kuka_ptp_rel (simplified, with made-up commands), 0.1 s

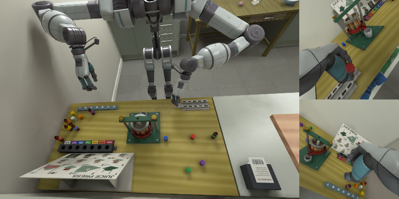R joints 151 80 -135 132 69 -66 56, 539 -352 346, -1 0 -100, 100 -2 -1, 40, tips 21 28 153, 34 89 155, 9 88 154. L joints 58 59 -72 132 33 -65 53, 511 137 87, 0 0 -100, -92 39 0, 38, tips 21 -28 153, 33 -86 155, 8 -87 155. Torso joints 552. Base. Camera 1045 54 899, -55 -12 -82, -2 99 -13

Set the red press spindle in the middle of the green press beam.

R: GRIP(40.5)
L: PTP_REL {A1 0.22, A2 0.10, A3 0.15, A4 0.17, A5 0.36, A6 -0.17, A7 -0.08}
L: GRIP(23.3)
